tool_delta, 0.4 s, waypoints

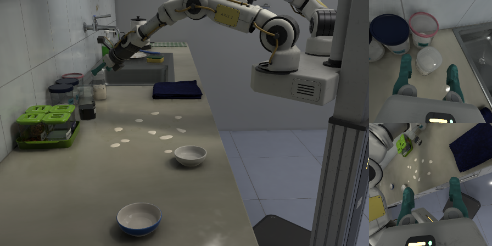R 155 100 1356, -69 67 -26, 5 41 91, 72. L -332 302 1379, -70 61 36, 46 0 89, 72. Camera 426, 0 36 93, 100 0 0

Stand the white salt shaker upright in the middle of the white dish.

R500500500500500500500 L497497532500500500500
